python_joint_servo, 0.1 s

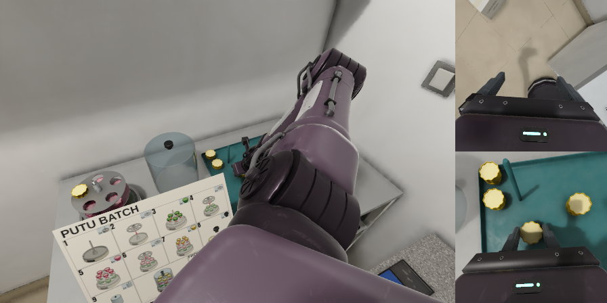R joints 31 96 -99 91 2 -17 -51, 278 -655 35, 38 -37 -85, -70 -72 0, 45. L joints 22 2 15 76 -54 -93 39, 557 263 84, 10 0 -99, 0 -100 0, 110. Torso joints 855. Base. Head -66 45. Camera 87 -77 749, 28 -65 -70, -92 -40 0
right.servo_j([0.538, 1.677, -1.725, 1.590, 0.040, -0.295, -0.896])
right.gripper.move(0.045)
left.servo_j([0.381, 0.029, 0.265, 1.329, -0.949, -1.623, 0.686])
left.gripper.move(0.110)
torso.move(0.855)
base.move(0.000, 0.000, 0.000)
head.move(-1.157, 0.779)

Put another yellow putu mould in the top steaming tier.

right.servo_j([0.541, 1.708, -1.716, 1.617, 0.034, -0.288, -0.898])
right.gripper.move(0.039)
left.servo_j([0.380, 0.029, 0.266, 1.330, -0.950, -1.623, 0.686])
